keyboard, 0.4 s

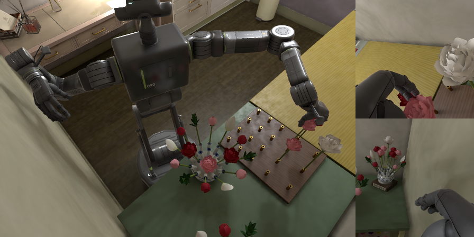R -441 672 513, 51 86 -8, 27 -25 -93, 96, tips 15 -12 123, 21 106 124, 4 106 125, -13 107 122, -28 104 102. L 513 800 498, 0 100 -1, -99 0 -16, 55, tips 15 -12 125, 23 -82 126, 6 -83 125, -10 -42 56, -22 -42 51. Base. Camera 1092, -3 83 55, 100 3 0

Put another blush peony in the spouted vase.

L> a63 r64 w10 k2 e8 j3 x16
